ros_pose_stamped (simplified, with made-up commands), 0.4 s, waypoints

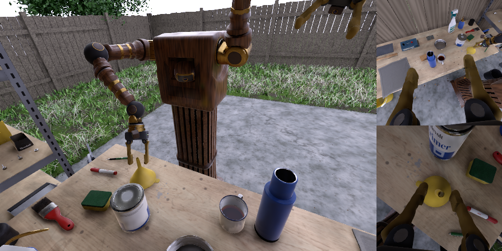R 508 -22 110, 44 23 -87, 47 -88 0, 50. L 284 502 562, 71 -28 -65, -19 -96 20, 100. Camera 866 434 590, -74 -43 -52, -47 88 -6
right_pose: {position: {x: 0.5081, y: -0.0216, z: 0.1097}, orientation: {x: -0.937, y: -0.234, z: -0.251, w: 0.063}}
right_gripper: {position: 0.0499}
left_pose: {position: {x: 0.2841, y: 0.5016, z: 0.5616}, orientation: {x: 0.907, y: -0.046, z: 0.397, w: 0.132}}
left_gripper: {position: 0.1000}

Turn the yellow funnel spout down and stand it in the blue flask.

right_pose: {position: {x: 0.5134, y: -0.0188, z: 0.1017}, orientation: {x: -0.937, y: -0.234, z: -0.252, w: 0.064}}
left_pose: {position: {x: 0.2838, y: 0.5015, z: 0.5614}, orientation: {x: 0.906, y: -0.046, z: 0.398, w: 0.133}}
